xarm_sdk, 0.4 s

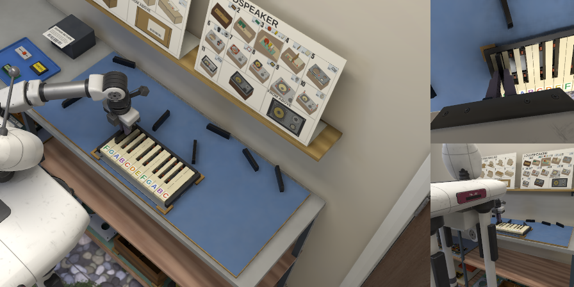R 609 102 73, 10 1 -99, 0 -100 0, 9. Base. Camera -78 -715 1480, 48 33 -81, 65 -76 7
arm.set_servo_cartesian([608.9, 101.7, 73.2, -179.7, -5.8, 0.3])
arm.set_gripper_position(70)
base.move(0.0, 0.0, 0.0)

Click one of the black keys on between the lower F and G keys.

arm.set_servo_cartesian([610.2, 100.8, 67.7, -179.8, -5.9, 0.3])
arm.set_gripper_position(0)
base.move(0.0, -0.2, 0.0)
